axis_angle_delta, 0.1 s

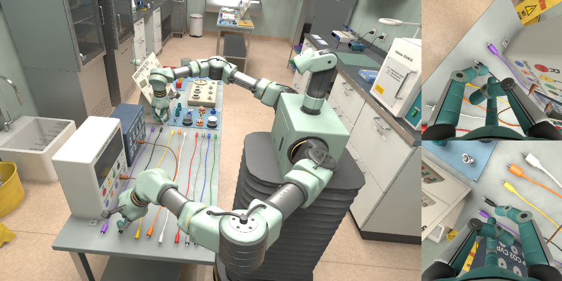R 617 -311 936, 0 -18 -98, -4 98 -18, 23, tips 0 28 103, 13 8 146, -13 8 147. L 622 295 927, 53 -14 -84, 81 -19 55, 24, tips 0 -28 103, 13 -8 146, -14 -8 146. Base. Camera 357 798 1614, 0 -82 -58, -100 -6 7

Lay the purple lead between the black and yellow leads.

right position: 2.1 -0.4 -0.2; rotation: 0.64 -0.42 0.65 0.7; gripper: 2.4; thumb: 0.0 0.0 0.0; index: -0.1 0.0 0.0; middle: 0.0 -0.1 0.0
left position: 2.1 0.2 -0.2; rotation: -0.05 -0.17 -0.98 17.3; gripper: 2.3; thumb: 0.0 0.0 0.0; index: 0.0 0.1 0.0; middle: 0.0 0.0 0.0
base: 0.0 0.0 0.0
